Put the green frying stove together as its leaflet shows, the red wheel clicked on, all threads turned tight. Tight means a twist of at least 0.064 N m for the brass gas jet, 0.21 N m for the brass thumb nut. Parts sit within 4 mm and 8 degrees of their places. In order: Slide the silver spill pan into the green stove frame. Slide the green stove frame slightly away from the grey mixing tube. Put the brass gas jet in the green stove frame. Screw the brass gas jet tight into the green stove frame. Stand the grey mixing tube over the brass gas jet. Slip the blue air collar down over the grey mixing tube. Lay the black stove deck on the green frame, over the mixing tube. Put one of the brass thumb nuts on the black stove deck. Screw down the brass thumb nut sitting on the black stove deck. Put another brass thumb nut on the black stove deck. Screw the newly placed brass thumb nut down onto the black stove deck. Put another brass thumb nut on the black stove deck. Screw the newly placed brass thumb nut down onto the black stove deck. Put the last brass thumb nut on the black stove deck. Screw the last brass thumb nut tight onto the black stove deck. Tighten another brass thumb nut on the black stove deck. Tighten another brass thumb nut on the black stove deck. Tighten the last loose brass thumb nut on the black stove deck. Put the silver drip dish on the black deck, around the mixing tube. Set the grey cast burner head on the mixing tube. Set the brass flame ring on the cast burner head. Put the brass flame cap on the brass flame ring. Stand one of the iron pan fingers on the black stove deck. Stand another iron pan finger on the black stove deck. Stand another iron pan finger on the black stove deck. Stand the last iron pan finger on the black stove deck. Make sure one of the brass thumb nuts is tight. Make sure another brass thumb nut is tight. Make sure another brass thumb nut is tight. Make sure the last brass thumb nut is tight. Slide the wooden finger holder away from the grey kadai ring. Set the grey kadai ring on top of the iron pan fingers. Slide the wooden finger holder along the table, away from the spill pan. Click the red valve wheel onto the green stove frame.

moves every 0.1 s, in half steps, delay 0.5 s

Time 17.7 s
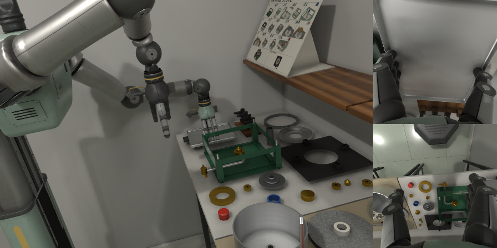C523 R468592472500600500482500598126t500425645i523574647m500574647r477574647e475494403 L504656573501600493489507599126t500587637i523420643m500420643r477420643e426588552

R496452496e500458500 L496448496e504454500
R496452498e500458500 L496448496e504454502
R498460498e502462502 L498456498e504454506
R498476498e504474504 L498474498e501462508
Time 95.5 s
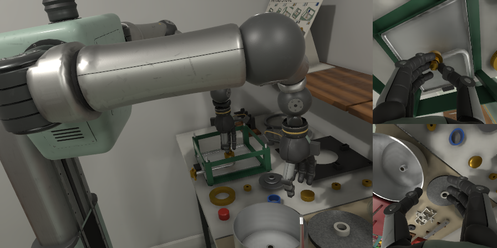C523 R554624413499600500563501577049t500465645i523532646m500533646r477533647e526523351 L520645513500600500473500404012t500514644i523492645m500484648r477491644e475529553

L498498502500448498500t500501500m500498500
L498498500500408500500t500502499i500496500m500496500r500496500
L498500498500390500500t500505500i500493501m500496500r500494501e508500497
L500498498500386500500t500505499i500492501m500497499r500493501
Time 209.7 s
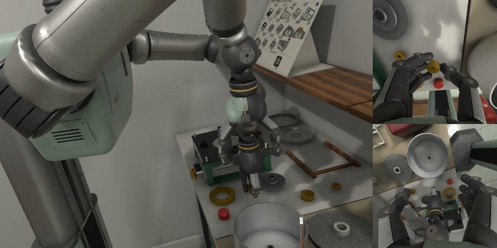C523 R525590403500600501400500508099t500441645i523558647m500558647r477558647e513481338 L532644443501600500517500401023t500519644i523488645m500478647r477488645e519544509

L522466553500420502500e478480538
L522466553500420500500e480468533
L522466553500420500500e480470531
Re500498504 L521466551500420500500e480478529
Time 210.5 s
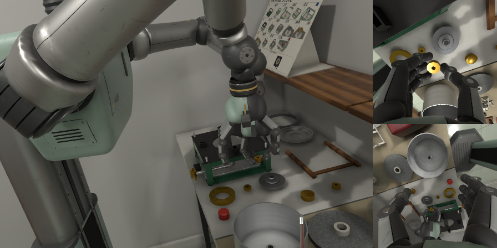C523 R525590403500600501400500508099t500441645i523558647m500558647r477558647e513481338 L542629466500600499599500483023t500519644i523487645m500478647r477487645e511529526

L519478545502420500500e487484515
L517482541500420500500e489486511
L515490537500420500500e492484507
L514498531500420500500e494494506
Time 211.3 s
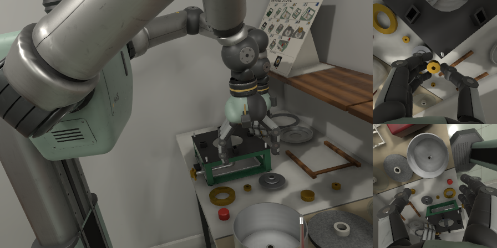C523 R525590403500600501400500508099t500441645i523558647m500558647r477558647e513481338 L551619487500600499554501584023t500519644i523487645m500479647r477487645e503521534

hold
hold
hold
hold
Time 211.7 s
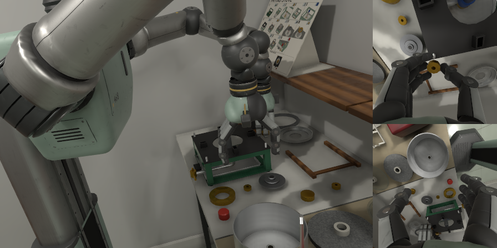C523 R525590403500600500400500508099t500441645i523558647m500558647r477558647e513481338 L553623491500600499509501600023t500519644i523487645m500479647r477487645e502522535

L496510498
L494520498502500502500
L494524498
L496518496
L498510496
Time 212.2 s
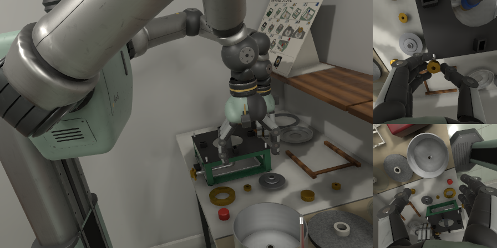C523 R525590403500600500400500508099t500441645i523558647m500558647r477558647e513480339 L553623491500600499507501600023t500519644i523487645m500479647r477487645e502522535

L498502496
hold
hold
hold
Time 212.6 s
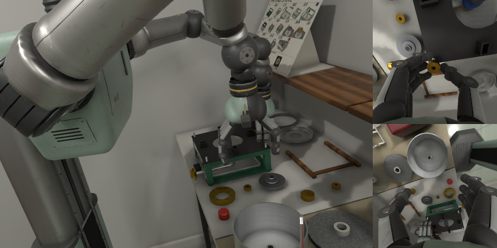C523 R525590403500600500400500508099t500441645i523558647m500558647r477558647e513480339 L553628491499600500507500600023t500519644i523487645m500478647r477487645e503525534

hold
hold
L496496496
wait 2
Lt500494499m500513496
hold
L500498498
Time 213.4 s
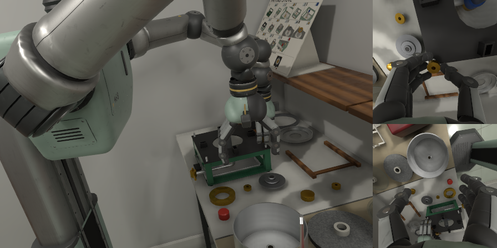C523 R525590403500600500400500508099t500441645i523558647m500558647r477558647e513480339 L552629491499600500507500600023t500519644i523487645m500478647r477487645e503525534

L500500500
L500502500i500500501m500511497r500500501
L498504498m500510497r500499501
L498508498t500494498
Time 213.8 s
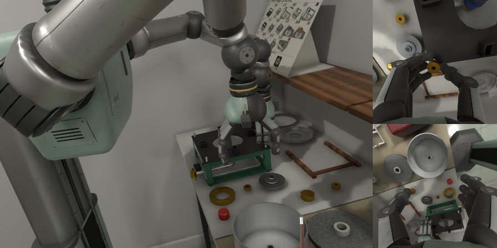C523 R525590403500600500400500508099t500441645i523558647m500558647r477558647e513480339 L552629491499600500507500600023t500520645i523487645m500479647r477487645e503525534

L498508498t500495498i500499500m500509497
L498508498i500499500r500499500
L498508498t500496499m500508498
L498508498
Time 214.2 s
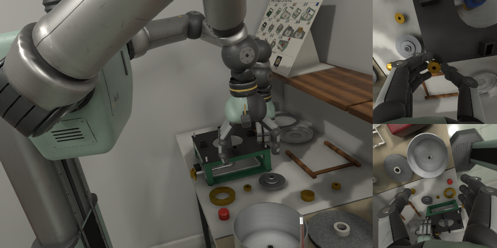C523 R525590403500600500400500508099t500441645i523558647m500558647r477558647e513480339 L553629491499600500507500600023t500520645i523487645m500479647r477487645e503525534

L498506498m500509497
L498504498t500495498
L498496498m500508498
L498496500
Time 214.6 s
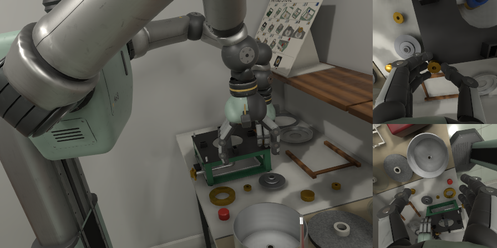C523 R525590403500600500400500508099t500441645i523558647m500558647r477558647e513480339 L553632491499600500507500600023t500520645i523486645m500479647r477486645e504527534

hold
hold
hold
L498498498
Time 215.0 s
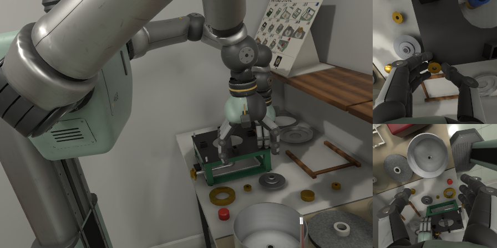C523 R525590403500600501400500508099t500441645i523558647m500558647r477558647e513480339 L553633491499600500507500600023t500521645i523486645m500480647r477486645e504527533

L498498498500522500500t500492498i500501500m500511497r500501500
L500496498500568498500t500489496i500503499m500513496r500503499
L500496498500604498500
L500496498500616498500e509480491
L500496496500618500500t500491497
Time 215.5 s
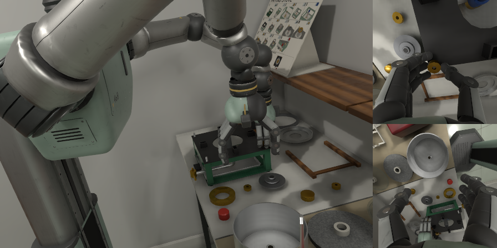C523 R525590403500600500400500508099t500441645i523558647m500558647r477558647e513480339 L553633491499600500507500600023t500520645i523486645m500479647r477486645e504527534

L500498496502616500500
L498498494500616500500
L498498494500618500500t500492497i500499500e511480487
L498498496500616498500m500512496r500499500
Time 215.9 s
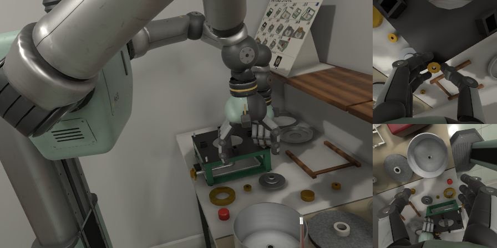C523 R525590403500600500400500508099t500441645i523558647m500558647r477558647e513480339 L553633491500600500568500573022t500519645i523489645m500479647r477488645e504524533

L496496494500616498500e502496498
L496498494500616500500
L496498496500616500500e504502496
L496498496500616500500
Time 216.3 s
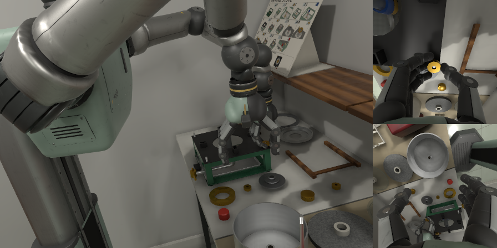C523 R525590403500600500400500508099t500441645i523558647m500558647r477558647e513480339 L553633490499600500600501494022t500519645i523489645m500479647r477488645e506521531

L496498496500618500500e504504496
L496498496500618500500t500492497i500501500m500514496r500501500e500506502
L494498498500616498500
L496498498500594498500
